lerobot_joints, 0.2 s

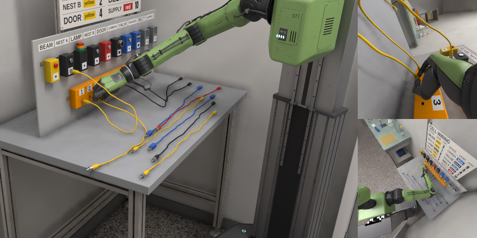R joints -18 62 90 -17 24, 483 -559 77, 40 -55 -74, 91 31 26, 2, tips 18 35 107, 18 59 109, 7 45 63, -10 43 56. Torso joints 773. Base. Camera 1352 713 676, -66 -63 -40, -71 70 6
{"j1.pos": -18.4, "j2.pos": 61.9, "j3.pos": 89.9, "j4.pos": -16.6, "j5.pos": 24.2, "grip.pos": 2, "thumb_x.pos": 17.6, "thumb_y.pos": 35.4, "thumb_z.pos": 107.0, "index_x.pos": 18.1, "index_y.pos": 59.5, "index_z.pos": 108.6, "middle_x.pos": 6.6, "middle_y.pos": 44.7, "middle_z.pos": 62.7, "ring_x.pos": -10.0, "ring_y.pos": 42.9, "ring_z.pos": 55.9, "t1.pos": 773.2, "forward.pos": 0.0, "left.pos": 0.0, "turn_left.pos": 0.0}

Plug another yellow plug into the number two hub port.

{"j1.pos": -18.4, "j2.pos": 61.9, "j3.pos": 90.1, "j4.pos": -16.7, "j5.pos": 24.2, "grip.pos": 0, "thumb_x.pos": 18.6, "thumb_y.pos": 45.4, "thumb_z.pos": 101.0, "index_x.pos": 19.2, "index_y.pos": 51.4, "index_z.pos": 103.6, "middle_x.pos": 6.6, "middle_y.pos": 45.7, "middle_z.pos": 61.7, "ring_x.pos": -10.0, "ring_y.pos": 43.9, "ring_z.pos": 55.0, "t1.pos": 773.2, "forward.pos": 0.0, "left.pos": 0.0, "turn_left.pos": 0.0}
